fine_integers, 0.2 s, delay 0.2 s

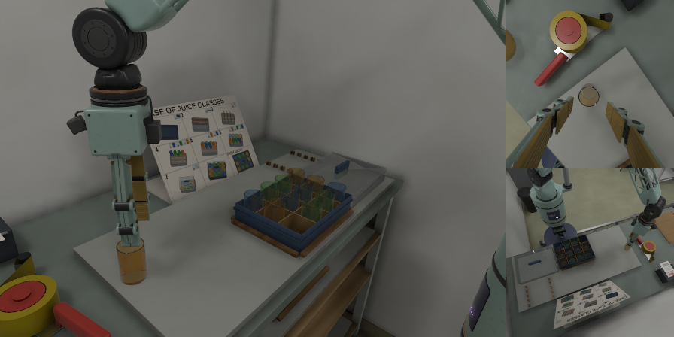R 714 492 992, -1 -1 -100, 70 -71 0, 76. Camera 202 780 1363, 57 -72 -40, -77 -64 5
71370,49222,99182,28952,11938,-236,7634

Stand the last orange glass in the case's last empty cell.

72045,50554,98164,29054,12005,21,7634
